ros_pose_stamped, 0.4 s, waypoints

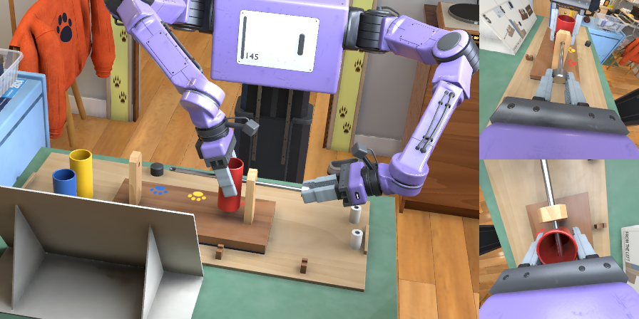R 565 -44 123, 1 36 -93, 100 -5 -1, 52. L 572 122 132, -4 -93 -37, -100 4 1, 27. Base. Camera 1998 94 1066, -85 -7 -52, -13 99 7
right_pose: {position: {x: 0.5654, y: -0.0442, z: 0.1232}, orientation: {x: -0.713, y: -0.677, z: -0.129, w: 0.129}}
right_gripper: {position: 0.0520}
left_pose: {position: {x: 0.5723, y: 0.1223, z: 0.1315}, orientation: {x: 0.576, y: -0.595, z: 0.387, w: 0.405}}
left_gripper: {position: 0.0271}
base: {forward: 0.0000, left: 0.0000, turn_left: 0.000}

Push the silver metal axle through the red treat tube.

right_pose: {position: {x: 0.5655, y: -0.0437, z: 0.1239}, orientation: {x: -0.713, y: -0.677, z: -0.129, w: 0.129}}
right_gripper: {position: 0.0740}
left_pose: {position: {x: 0.5720, y: 0.1216, z: 0.1314}, orientation: {x: 0.576, y: -0.596, z: 0.387, w: 0.405}}
left_gripper: {position: 0.0191}
base: {forward: 0.0001, left: 0.0000, turn_left: 0.000}
